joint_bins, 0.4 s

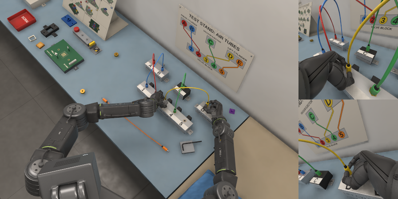R joints 59 29 -66 53 -75 16 -147, 735 -140 62, 28 86 -43, 94 -34 -6, 2, tips 15 29 91, 15 49 91, 5 37 52, -8 36 47, -18 35 42. L joints 64 22 -78 81 23 -64 120, 661 42 44, 34 -48 -81, -77 -63 6, 2, tips 15 -29 90, 15 -48 91, 6 -37 53, -9 -36 47, -18 -35 43. Torso joints 676. Base. Camera 16 -222 1235, 45 25 -86, 47 -88 -1

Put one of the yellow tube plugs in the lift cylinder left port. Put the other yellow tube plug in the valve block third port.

128 129 127 130 127 127 131 0 128 128 128 128 128 128 128 128 128 128 128 128 128 128 128 128 128 128 129 128 127 128 0 128 128 128 128 128 128 128 128 128 128 128 128 128 128 128 128 128 128 128
